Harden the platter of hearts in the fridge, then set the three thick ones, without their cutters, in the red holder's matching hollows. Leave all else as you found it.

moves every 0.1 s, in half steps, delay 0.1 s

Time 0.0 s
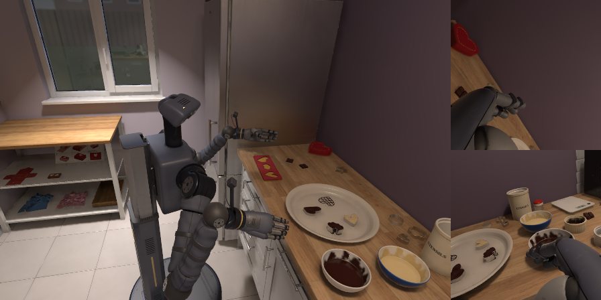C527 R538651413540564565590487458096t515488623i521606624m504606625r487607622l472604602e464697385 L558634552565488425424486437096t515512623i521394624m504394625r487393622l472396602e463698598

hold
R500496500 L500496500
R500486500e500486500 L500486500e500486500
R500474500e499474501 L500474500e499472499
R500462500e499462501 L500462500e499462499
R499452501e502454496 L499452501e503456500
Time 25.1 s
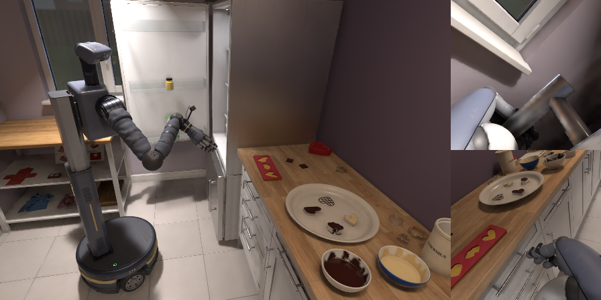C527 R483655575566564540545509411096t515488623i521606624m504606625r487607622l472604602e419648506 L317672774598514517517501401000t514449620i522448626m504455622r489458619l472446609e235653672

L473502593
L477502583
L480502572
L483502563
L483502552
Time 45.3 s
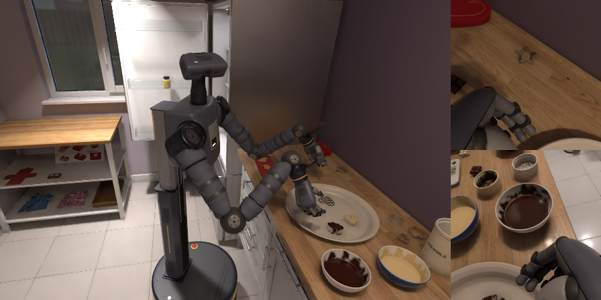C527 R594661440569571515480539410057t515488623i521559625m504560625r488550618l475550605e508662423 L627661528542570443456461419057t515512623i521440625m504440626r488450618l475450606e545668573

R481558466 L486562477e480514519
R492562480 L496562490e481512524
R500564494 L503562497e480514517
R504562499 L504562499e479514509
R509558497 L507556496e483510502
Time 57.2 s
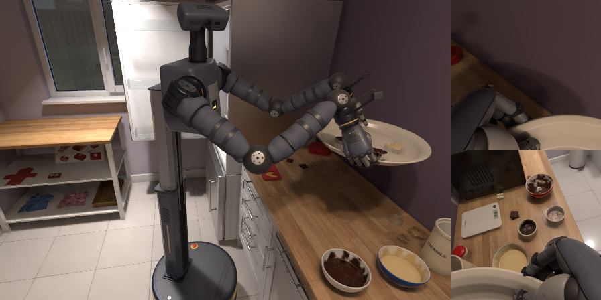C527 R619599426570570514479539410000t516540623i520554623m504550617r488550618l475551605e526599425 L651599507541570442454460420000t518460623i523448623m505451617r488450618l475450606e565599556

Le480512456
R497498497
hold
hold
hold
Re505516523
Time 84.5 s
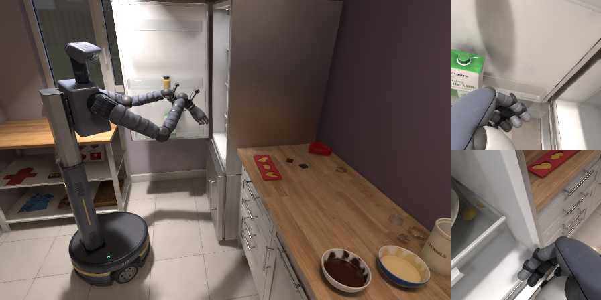C527 R470658669536570562562532428064t516488623i521568625m504568625r488550619l475551605e411655591 L428658730578562512538469413056t515491625i521420625m504419625r487417621l472415609e323642707

R492500397493508490500 L427494470522502482500t500503499i500495500m500497500e427538525
R492500397493508490500 L427494467520502483500t500504500e430534520
R492498397495510491500 L427494467520502483500m500498500e432530516
R492498397496510490500 L427492467522500485500e435538504
R491498395495510489500 L429492466522500485500e437552486
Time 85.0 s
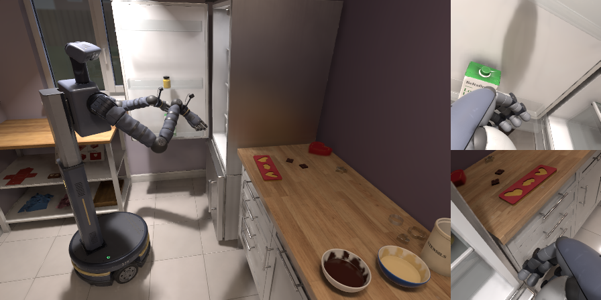C527 R468658640547569555558523422064t516488623i521568625m504568625r488550619l475551605e411660568 L408656722586546522533481408056t515489625i521418625m504417625r487417621l472415609e304652713

R491498395495510489500 L429492466520500483500e435556476
R491496395495510491500 L430490465519502485500e435548476
R489498397495510491500 L434490466519502485500e437544475
R489498405495508491500 L444492471516500488500
R490498418495508491500 L452494476513500490500
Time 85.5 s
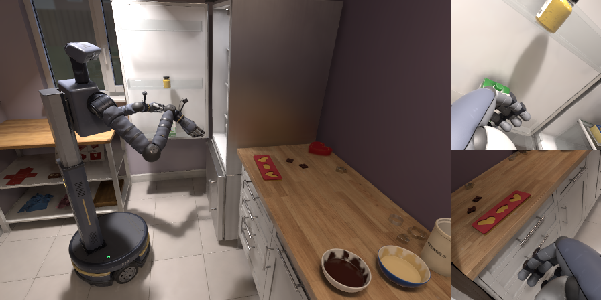C527 R466657612558566547553514416064t516488623i521568625m504568625r488550619l475551605e406659542 L390653713592529528530494405057t515490625i521417625m504417625r487417621l472415609e286665708

R493496438496506493500 L466496482510500493500
R497498459 L478498488507500496500
R499500479499502499500 L490500496503500497500
L497502500
hold
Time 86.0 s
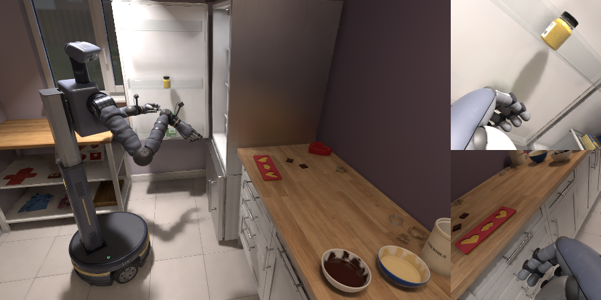C527 R464656597563564543550509414064t516488623i521568625m504568625r488550619l475551605e401655528 L381651709593521530530500405057t515490625i521417625m504417625r487417621l472415609e279667707

hold
B499500499
B496500492
B489500480
R499498496 L500498497 B482501464
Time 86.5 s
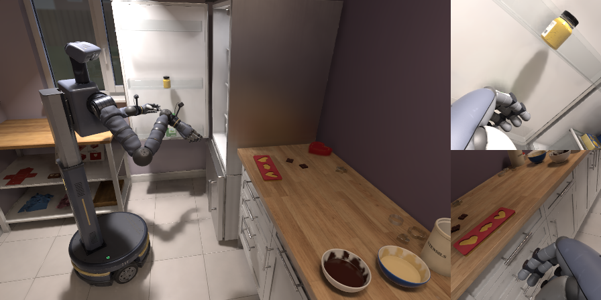C527 R464656595564564542549508413064t516488623i521568625m504568625r488550619l475551605e400655527 L382652708593521529530500404057t515490625i521417625m504417625r487417621l472415609e279667707

L499496493 B475501451
B469502441
R496498496 B464502435
B462502429
R497498500 L497498500 B462502428
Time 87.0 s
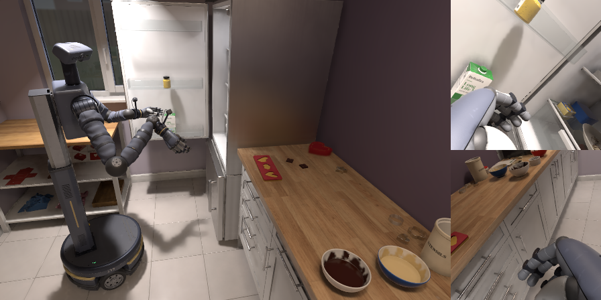C527 R449656555571564529532508405064t516488623i521568625m504568625r488550619l475551605e374655500 L390651681597521511511500401057t515490625i521417625m504417625r487417621l472415609e289667700

B463502428
R500500500500502500500 B465502432
B469502440
R500500503500500500500 B474501451
L501502504 B481501465
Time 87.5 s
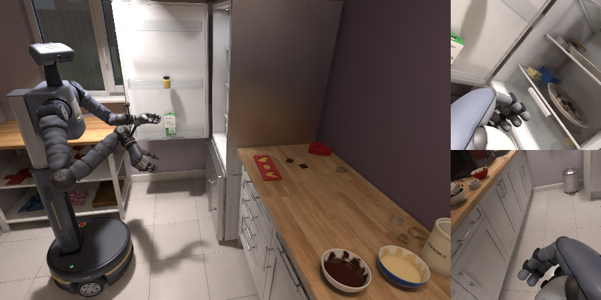C527 R417656506576564510506509401064t516488623i521568625m504568625r488550619l475551605e330655473 L392651644597521486485500401057t515490625i521417625m504417625r487417621l472415609e300668687

R504500504 B489501478
R506502506 B498500490
R508504506 L504504504 B509500494
R507502504 B522500487
B536500477
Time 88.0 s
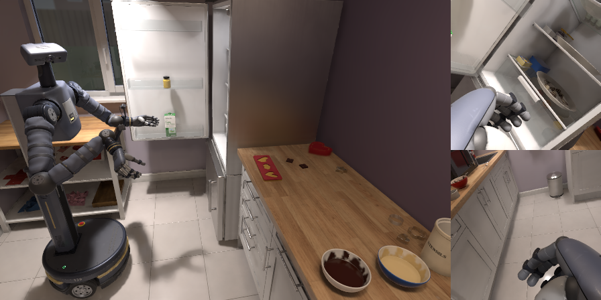C527 R407656495577564505499509400064t516488623i521568625m504568625r488550619l475551605e318655468 L392651634595521479478500402057t515490625i521417625m504417625r487417621l472415609e303667684

R506504497 B547499469
B555498464
L506502497 B561498462
B563498463
B561498464
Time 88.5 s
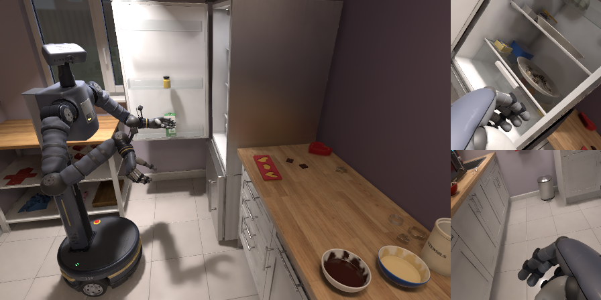C527 R423656484577564496488509401064t516488623i521568625m504568625r488550619l475551605e331655466 L422651624593521468468500405057t515490625i521417625m504417625r487417621l472415609e339667683

B556498466
B548499472
B537499479
B525499486
R493496504 L493496504 B511500494
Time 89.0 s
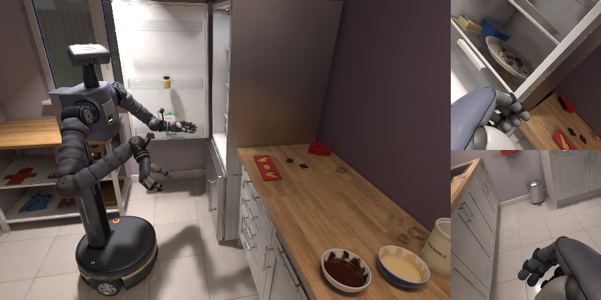C527 R439657471576564488477509403064t516488623i521568625m504568625r488550619l475551605e345655463 L455652609588521458457500410057t515490625i521417625m504417625r487417621l472415609e377668678

B502500505
L491496503 B499500517
B499500531
R506500503 L503502503 B499500543
B500500553
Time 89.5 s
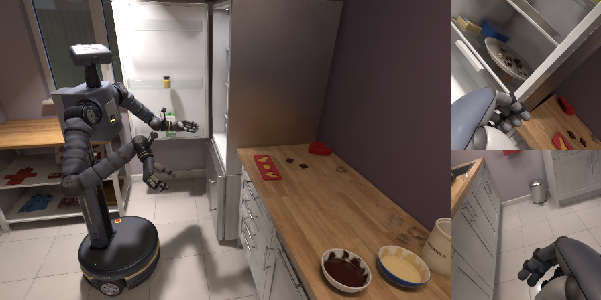C527 R444656474576564490480509402064t516488623i521568625m504568625r488550619l475551605e351655464 L455651614590521461460500408057t515490625i521417625m504417625r487417621l472415609e377667679

R503500503 B500500561
L497498503 B500500568
R499498501500498500500 B499500574
L499500501 B499500577
R500500503 B499500578
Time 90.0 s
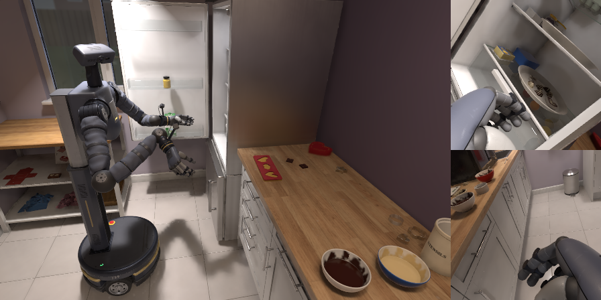C527 R467656507576564508504509400064t516488623i521568625m504568625r488550619l475551605e379656475 L445651645596521483482500402057t515490625i521417625m504417625r487417621l472415609e353667691

B499500578
B499500576
B499500571
B500500564
R500500497 B500500555
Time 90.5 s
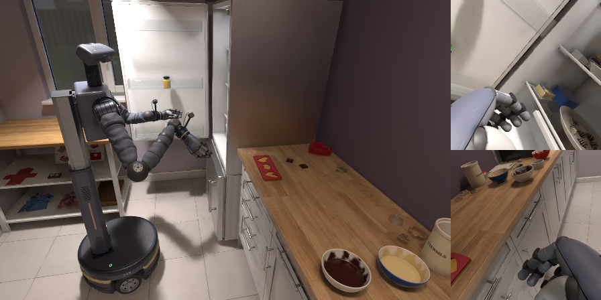C527 R482656551571564530532509406064t516488623i521568625m504568625r488550619l475551605e407656496 L423651678597521510511500401057t515490625i521417625m504417625r487417621l472415609e322667696

R500500497 B499500545
B499500534
L500498497 B500500522
R499500496 B500500509
R502500496500502500500 L504500499
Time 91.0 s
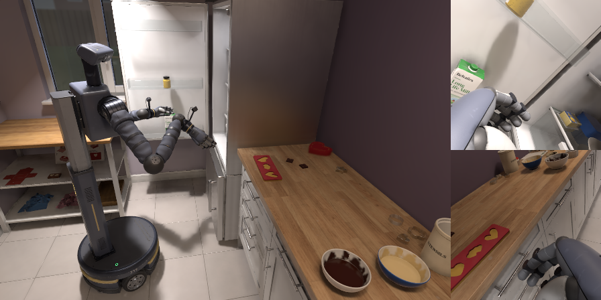C527 R485656577565564540546509412064t516488623i521568625m504568625r488550619l475551605e419656511 L407651692594521525526500403057t515490625i521417625m504417625r487417621l472415609e305667695

L503500497
hold
hold
R499500501
hold
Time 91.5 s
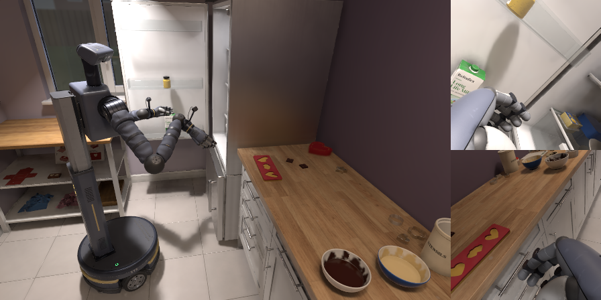C527 R485656576566564540545509411064t516488623i521568625m504568625r488550619l475551605e419656511 L407651692594521525526500403057t515490625i521417625m504417625r487417621l472415609e305668694

hold
L487502510500496500500
L470506521499492499500e469510491
L447510537496486498500e448516486
L430514548494482497500e434518480
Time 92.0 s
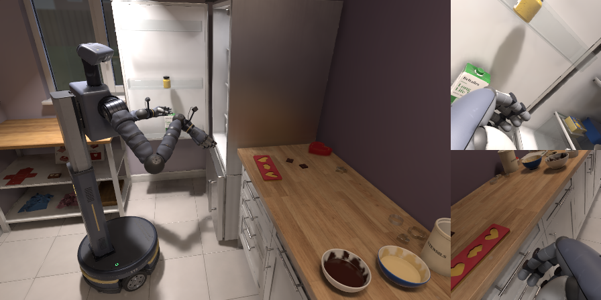C527 R486656576566564540545509411064t516488623i521568625m504568625r488550619l475551605e419656511 L403652695593521529530499405057t515490625i521417625m504417625r487417621l472415609e302668694

L418514556494478497500e423516477
L414516560494476497500e421514470
L412518562494474497500e422514464
L411518563496474496500e424510464
L412516562496476496500e427510456
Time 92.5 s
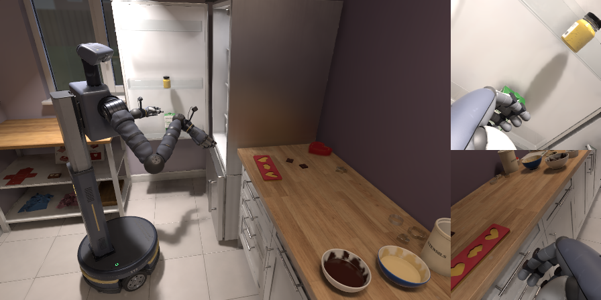C527 R485656576566564540545509411064t516488623i521568625m504568625r488550619l475551605e419656511 L381657712586521546549493413057t515490625i521417625m504417625r487417621l472415609e282672687

L412516562494476497500e433512442
L408514558496478496500e435514429
L406512552497480497500e435512421
L401510547500484497500e435508415
L399508542503486497500e437500408
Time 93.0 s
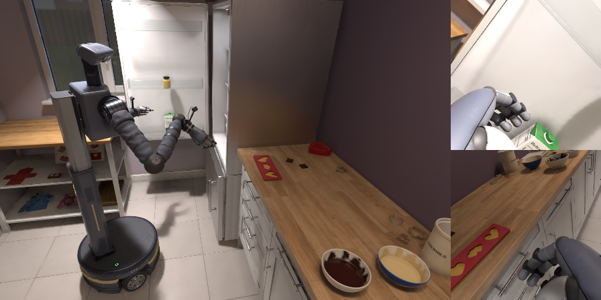C527 R485656576566564540545509411064t516488623i521568625m504568625r488550619l475551605e419656511 L353660729576520562565488425057t515490625i521417625m504417625r487417621l472415609e259675667

L395506537506490500500e441496401
L392502532507492502500e448492394
L392500529508494500500e460490392
L391500527507494499500e471486398
L389502529508494500500e478482410
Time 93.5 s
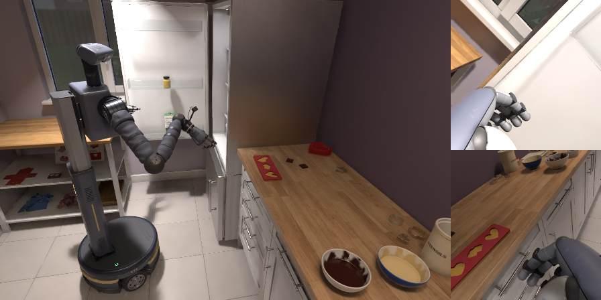C527 R485656576566564540545509411064t516488623i521568625m504568625r488550619l475551605e419656511 L324661738572516567569492428057t515490625i521417625m504417625r487417621l472415609e246672640

L391500527508494500500e482480426
L391500527508496500500e489484436
L392500529508496500500e497488448
L395500537507498499500e492486472
L401500547507500499500e477478502
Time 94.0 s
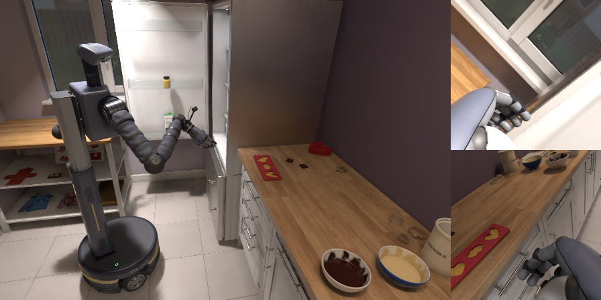C527 R485656576566564540545509411064t516488623i521568625m504568625r488550619l475551605e419656511 L298661745570512570571498430057t515490625i521417625m504417625r487417621l472415609e243667626

L417498569504508502500e462472542
L436496589503516503500e452460577
L457492605501520501500e447444606
L472492613499524501500
L483492616497526503500
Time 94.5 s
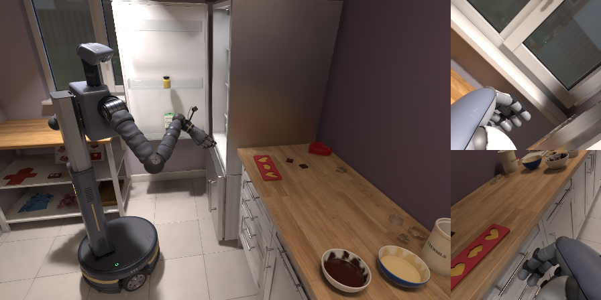C527 R485656576566564540545509411064t516488623i521568625m504568625r488550619l475551605e419656511 L280660766579510561561500421057t515490625i521417625m504417625r487417621l472415609e232658640

L485492614498526504500
L486492607498524504500
L488494597497520503500
L491494575497516503500
L493496548497510503500
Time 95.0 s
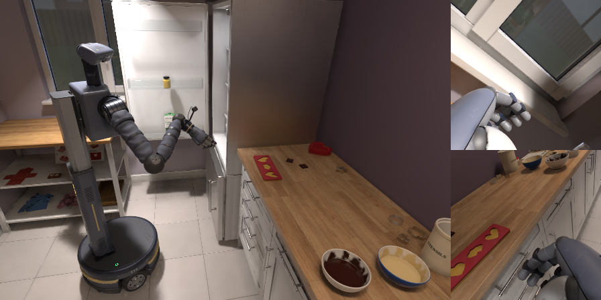C527 R485656576566564540545509411064t516488623i521568625m504568625r488550619l475551605e419656511 L277658794590513542542500409057t515490625i521417625m504417625r487417621l472415609e229640673

L497498523499504501500
hold
L500500500
hold
L500502500t500497499i500502500m500503500r500502500l500502500
L506512500500506500500t500491499i500505500m500502500
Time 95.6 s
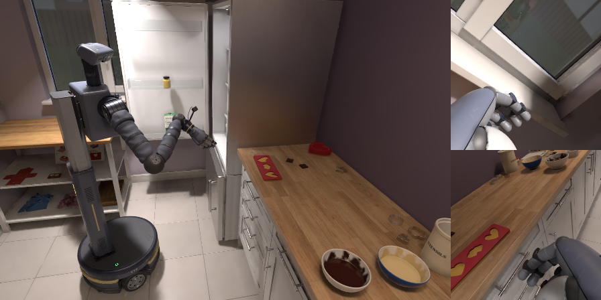C527 R485656576566564540545509411064t516488623i521568625m504568625r488550619l475551605e419656511 L276657798591514538539500408057t515490625i521417625m504417625r487417621l472415609e231636681

L511524500500514500500t500498500i500502500
L521538502500522500500m500501500
L531548503500526500500
L542542507500522500500
L549528508500514500500
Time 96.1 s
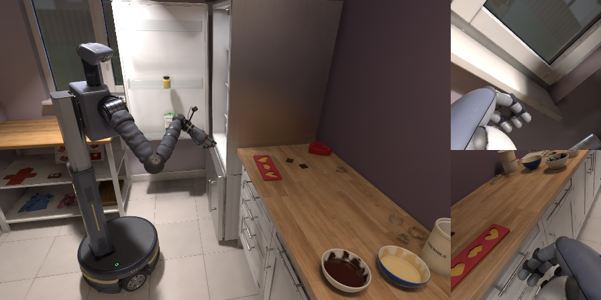C527 R485656576566564540545509411064t516488623i521568625m504568625r488550619l475551605e419656511 L282666798596513523523500403052t515487624i521420625m504420625r487419621l472417609e239638689

L552518508
L551510507
L549506505
L549506508
L548508509
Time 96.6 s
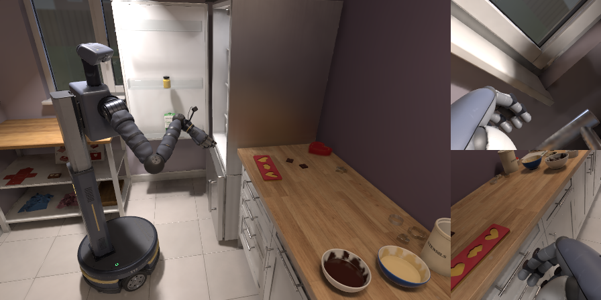C527 R485656576566564540545509411064t516488623i521568625m504568625r488550619l475551605e419656511 L294670800597513519519500402052t515487624i521420625m504420625r487419621l472417609e243641692

L548508509
L542506507
L535504505
L521502502
hold
